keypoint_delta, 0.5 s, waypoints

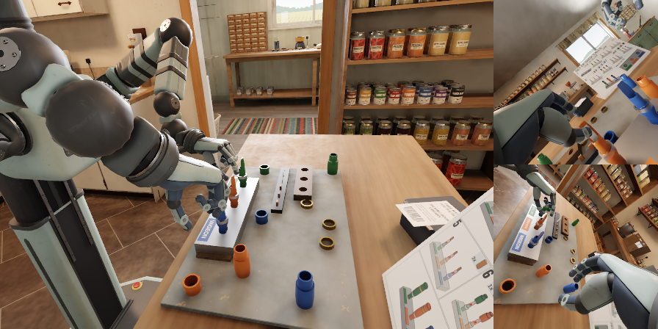R -86 241 321, -1 100 2, 74 0 67, 31, tips 12 18 104, 20 61 105, 5 62 105, -9 34 55. L -66 322 594, 47 80 -37, -74 58 33, 13, tips 12 -21 105, 12 -58 106, 6 -37 62, -8 -34 55. Base. Camera 460, -3 45 89, 100 8 0

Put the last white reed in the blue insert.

R500500500497500497503500503t500500500i500499500m500500500r500500500 L507513499495502501502497498t500500500i500500500m500500500r500500500 B500500500
